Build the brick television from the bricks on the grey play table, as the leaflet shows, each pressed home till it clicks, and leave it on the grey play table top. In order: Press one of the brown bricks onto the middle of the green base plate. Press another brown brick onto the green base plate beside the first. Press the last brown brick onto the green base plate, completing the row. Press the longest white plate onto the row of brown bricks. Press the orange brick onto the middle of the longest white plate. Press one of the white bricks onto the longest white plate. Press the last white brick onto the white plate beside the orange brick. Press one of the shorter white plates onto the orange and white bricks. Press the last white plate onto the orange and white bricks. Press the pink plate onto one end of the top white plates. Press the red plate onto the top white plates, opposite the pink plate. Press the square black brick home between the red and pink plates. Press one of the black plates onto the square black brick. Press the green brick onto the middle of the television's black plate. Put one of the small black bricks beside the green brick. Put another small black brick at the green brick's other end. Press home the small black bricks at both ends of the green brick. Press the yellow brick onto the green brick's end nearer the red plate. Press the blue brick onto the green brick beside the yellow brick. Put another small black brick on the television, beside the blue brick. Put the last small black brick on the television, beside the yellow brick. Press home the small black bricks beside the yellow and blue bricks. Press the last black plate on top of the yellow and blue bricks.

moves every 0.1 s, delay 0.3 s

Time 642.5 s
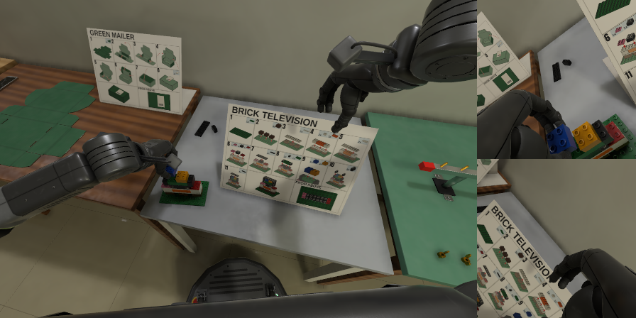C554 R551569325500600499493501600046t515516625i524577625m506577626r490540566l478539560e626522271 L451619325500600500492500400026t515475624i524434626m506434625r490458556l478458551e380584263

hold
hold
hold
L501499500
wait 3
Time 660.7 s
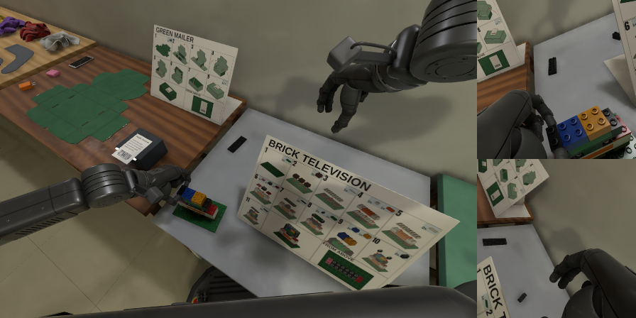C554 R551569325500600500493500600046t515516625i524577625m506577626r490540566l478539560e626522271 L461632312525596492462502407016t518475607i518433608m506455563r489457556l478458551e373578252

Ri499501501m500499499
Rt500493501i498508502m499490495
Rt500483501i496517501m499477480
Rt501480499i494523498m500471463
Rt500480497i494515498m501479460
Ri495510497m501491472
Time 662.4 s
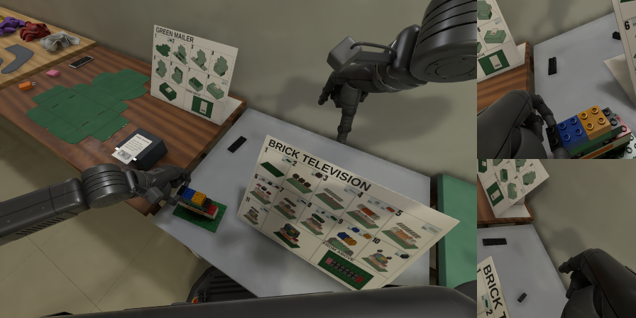C554 R551569325500600500493500600069t515488623i515602625m506544574r490540566l478539560e626522271 L461632312525596492462502407016t518475607i518433608m506455563r489457556l478458551e373578252

R518533511498504500500t500509490i500491490 Lt500503500i500498500
R519532509498503500500t501511484i501489483 L500496500t500503500i500498500
R520532507498503500500t500506490i501491486e506514495 L500483500t499505500i499492500m500501502r500501502l500501501
R518531506499503500500t500505492i500497492e505511495 L497467500500499501500t498505500i499492499m500501506r500501504l500501502
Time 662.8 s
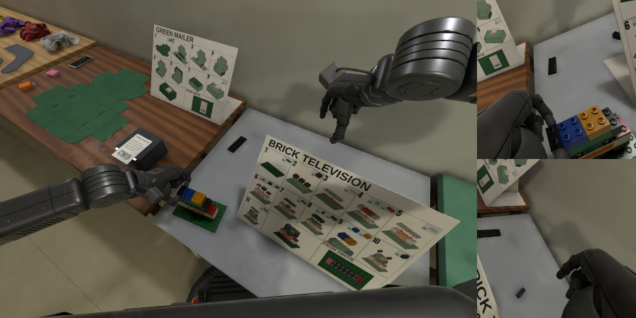C554 R556582331500600496500504600044t515506621i515588623m506544574r490540566l478539560e627527273 L461632312525596491462502407019t518477607i518432609m506455563r490457556l478458551e373578252

R518532506499503500500t499502499i499500501e506515495 L486455502501494503500i499495499r501503504l501502505
R518534507499503500500t501508497i501495499m500500498r500501498l501500498e507521496 L473451503502489506500m500500506r500501506l501501503
R516534508499503500500t500500501i500500499m500500501r500501500l501500500 L461452504502486508500m500500506r500500504l501502504
R513534508499503500500t501504498i501495497m500500499r500500499l500500499 L455457504501486509500r500500502
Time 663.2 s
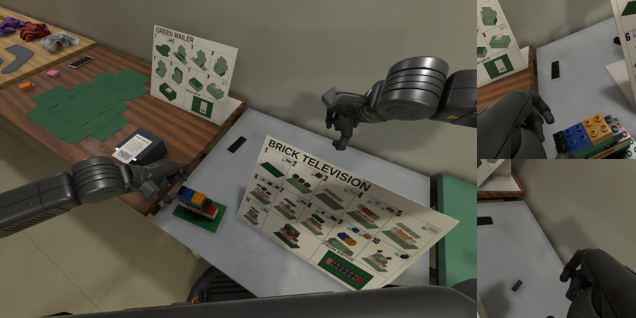C554 R563595334500600493504507600030t516515608i516578607m506544574r490540566l478539560e630533271 L460624312524597492463501407028t516483607i517424608m506456567r490459559l478459552e372576252

R509535509499503500500t500498499i500502500m500500501r500500501l500500501 L452460505501486509500m500500503r500500502l501501503
R506535510499503500500i500501501 L452460505500486508500r500500502
R501535511r500500501e494513516 L455464505500486508500t500499500r500500502
R497536513499502500500e491513519 L459470505500487508500l500500501
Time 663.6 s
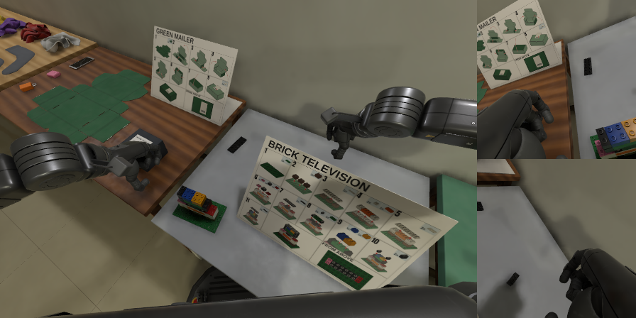C554 R569610337499600491508509599024t516519607i517574606m506544573r490540565l479539559e631541271 L444606314515599498482501402029t516483607i517424608m506456573r490460563l479461557e367565247

R493535514499503500500 L466477505500489507500r500500501
R490533515499503500500 L473482504499491506500
R488533514499503500500 L484491502499494503500
R486532514
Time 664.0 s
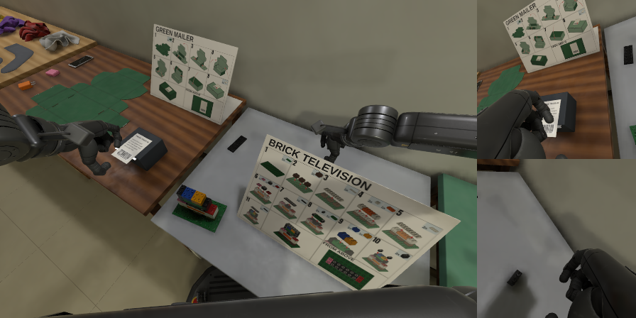C554 R570623341499599490511511599027t516518606i516576608m506543574r490540566l479539559e629544277 L426591316504600501500500400028t516483607i517424608m506456574r490460565l479461559e365557240

R485531514500502500500
R485531513500502500500 L501500500
R487530511499502500500
R489528508
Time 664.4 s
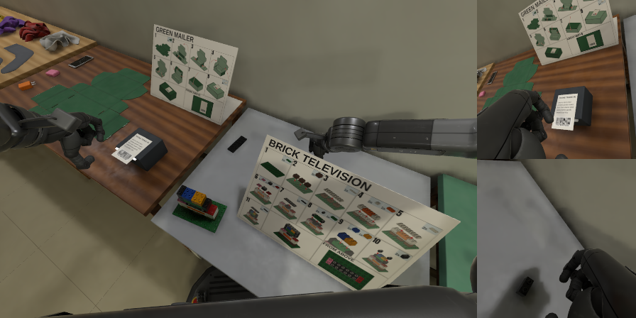C554 R565637347498599488514512598027t516518606i516576608m506543574r490540566l479539559e622549287 L420588317501600500507500400028t516483607i517424608m506456574r490460566l479461559e365555239

R493517504
R498506501
hold
hold
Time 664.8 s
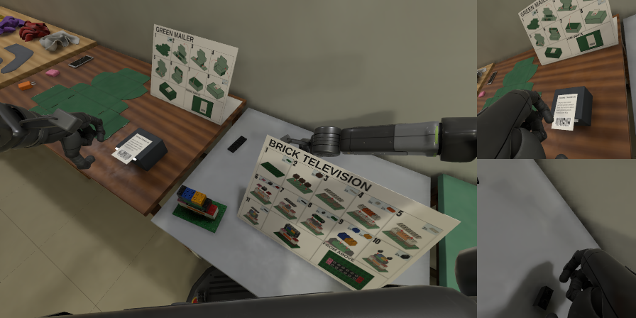C554 R560649351498599487517513598027t516518606i516576608m506543574r490540566l479539559e614555296 L421588317501600500507500400028t516483607i517424608m506456574r490460566l479461559e365555239

hold
R501509500
R501519500501500501500
R501522499
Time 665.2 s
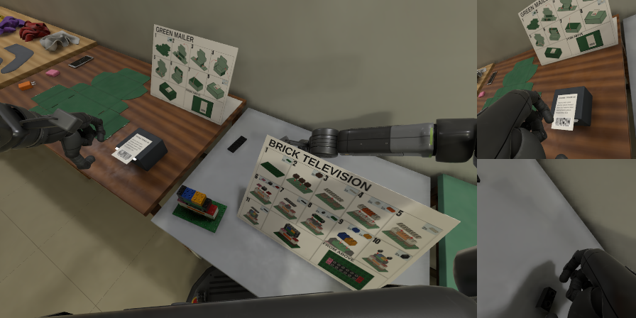C554 R559650351498599487517513598027t516518606i516576608m506543574r490540566l479539559e613556296 L421588317501600500507500400028t516483607i517424608m506456574r490460566l479461559e365555239

R501517500t500502500i500497500
R500510500t501508500i501492500
Rt501512500i501488500
Ri501489500
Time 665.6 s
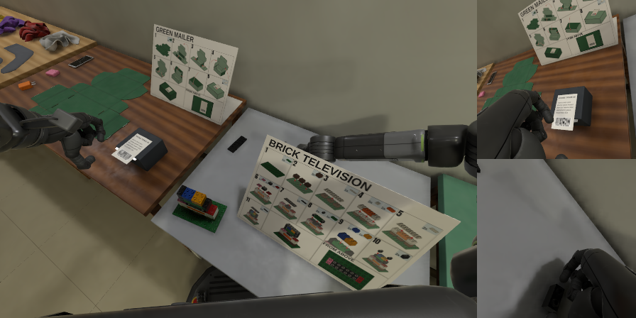C554 R560656351497599488517513598027t516518606i516576608m506543574r490540566l479539559e612560297 L421589317501600500507500400028t516483607i517424608m506456574r490460566l479461559e365555239

Rt500502500i500500499
Rt500498499i501496497m500500499r500500499l500500499
Rt500503497i502491495m500500497r500500497l501500497
Rt501507497i502489495
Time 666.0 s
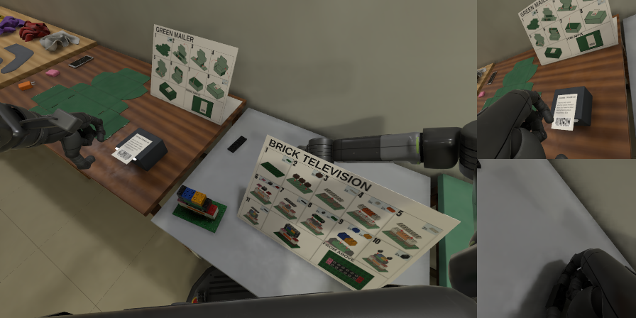C554 R560658351497599488516512598015t517525607i517568609m506543574r490540566l479539559e611562297 L421589317501600500507500400028t516483607i517424608m506456574r490460566l479461559e365555239

Rm500500497r500500497l501501497
Rt501511497i502487496m500500497r500500497
R501496500t500511496m500500497r500500497l500500498e499496501
R501482500i502487495m500500497r500500497l500500498e503486499
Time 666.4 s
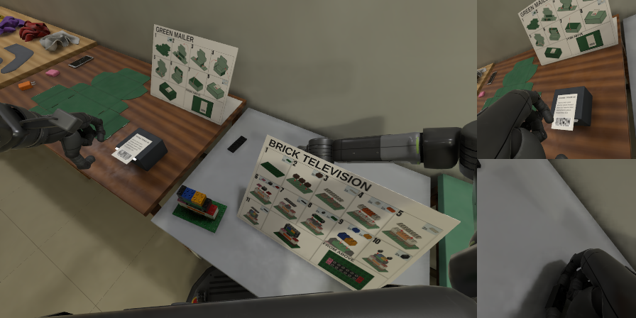C554 R560658351497599488516512598016t517524606i518567607m506544571r490540563l479539557e611562297 L421589317501600500507500400028t516483607i517424608m506456574r490460566l479461559e365555239

R499464500m500500497l500500498
R491449501500500501500m500500497r500501497l500501498
R481442503499501502500
R468443506499502504500m500501497l500501498
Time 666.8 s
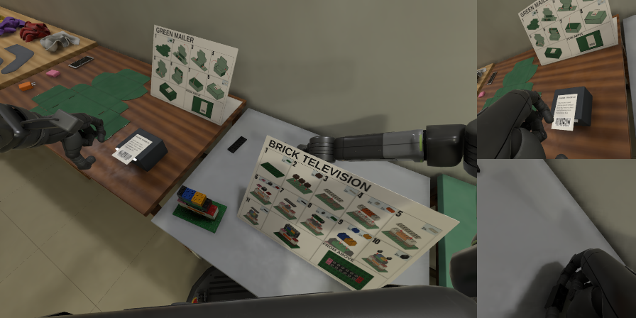C554 R560654351497599488517512598015t518525607i517567609m506544567r490540560l479540554e611560297 L421589317501600500507500400028t516483607i517424608m506456574r490460566l479461559e365555239

R458448507499502505500r500501498
R449455507498502505500
R445460505496502505500e468481523
R442467501494503504500r499502499l500501500e461483525
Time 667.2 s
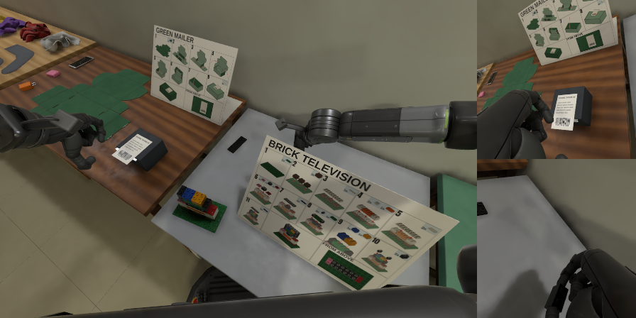C554 R550632353493599488518513597016t518525607i517567609m506544564r490541557l478541552e613550297 L421589317501600500507500400028t516483607i517424608m506456574r490460566l479461559e365555239

R440471497492503504500e457485524
R438477489489503503500
R438482482488502502500
R442492471488502499500
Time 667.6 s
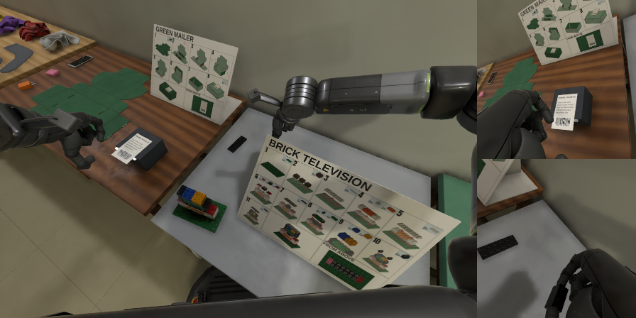C555 R528617354487598482520520596016t518525607i517567609m506545563r490543556l478542551e601542305 L421588317501600500507500400028t516483607i517424608m506456574r490460566l479461559e365555239

R447496463491503498500
R452500453496503497500
R459503446501503497500
R464506440506503496500e454492504
